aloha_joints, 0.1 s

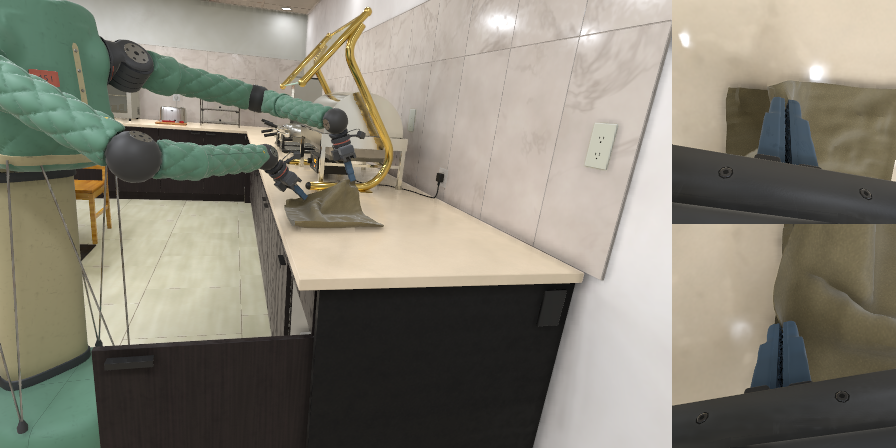R joints 65 -17 -95 79 34 -50 -135, 563 600 920, 31 67 -68, 91 -41 2, 2. L joints 40 82 -47 104 63 -74 -111, 704 700 999, 28 23 -93, 72 -70 4, 2. Torso joints 766. Camera 1428 -616 1248, -49 83 -28, 85 53 8
[0.694, 1.428, -0.818, 1.807, 1.096, -1.296, -1.933, 0.02, 1.135, -0.305, -1.663, 1.381, 0.588, -0.874, -2.365, 0.02, 0.766]

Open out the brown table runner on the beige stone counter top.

[0.693, 1.428, -0.818, 1.807, 1.095, -1.295, -1.932, 0.05, 1.149, -0.289, -1.640, 1.411, 0.606, -0.896, -2.377, 0.00, 0.767]
